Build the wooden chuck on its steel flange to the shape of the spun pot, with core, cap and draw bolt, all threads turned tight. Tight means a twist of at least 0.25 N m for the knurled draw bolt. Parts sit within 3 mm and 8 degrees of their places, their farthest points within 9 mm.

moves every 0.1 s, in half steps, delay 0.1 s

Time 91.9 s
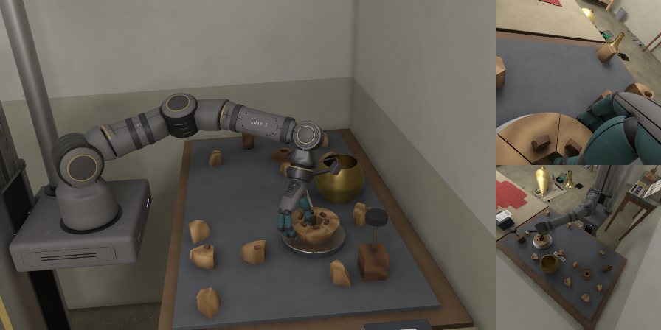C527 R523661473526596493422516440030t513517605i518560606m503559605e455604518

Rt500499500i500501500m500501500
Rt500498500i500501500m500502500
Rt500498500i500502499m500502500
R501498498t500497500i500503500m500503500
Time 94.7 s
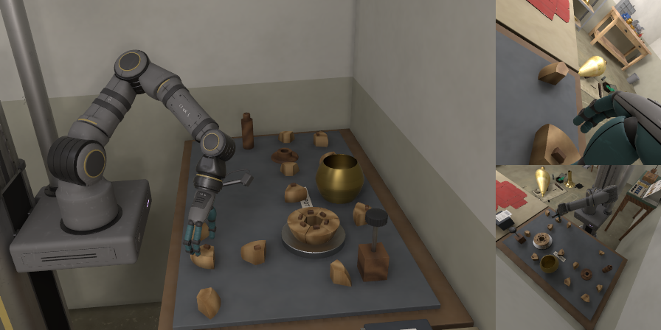C527 R468658461498600497454497411055t512506605i518573605m504573605e427582538

R501500498500498500500
R501502498
R501510498
R499520498
R499526498
R499528498
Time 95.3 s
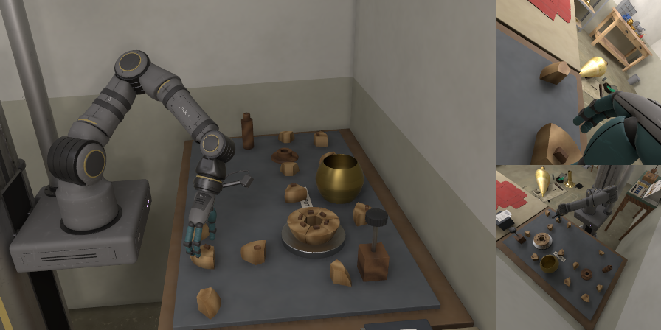C527 R468659461498600497455497411055t512506605i518573605m504573605e428582538

R501524498
R501522498t500502500i500497500m500497500
R501516498t500504500i500495500m500495500
R501510498i500495500m500495500
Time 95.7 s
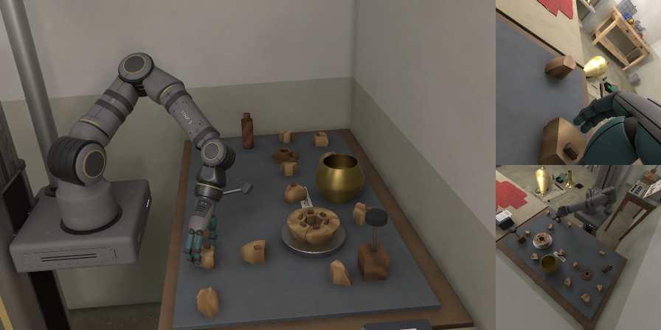C527 R468663461498600497455497411055t512506605i518573605m504573605e429584538

Rt500504500i500495500m500495500
R500502500t500503500i500495500m500495500
Rt500504500i500495500m500495500
Rt500504500i500495500m500495500
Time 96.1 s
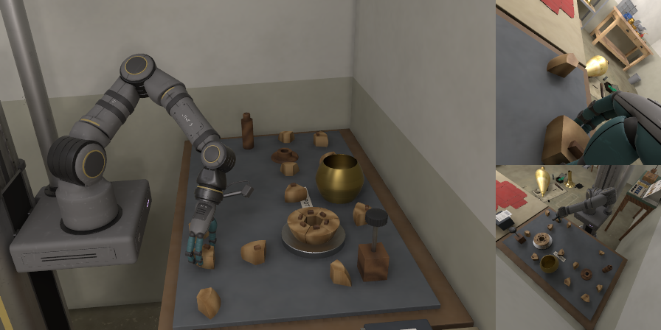C527 R468665461498600497455497411045t513510605i518567605m504567605e430584538

Rt500499500i500499500m500495500
Rt500501500i500499500m500499500
Rt500506499i500497499
Rt501512499i500494499m500499499
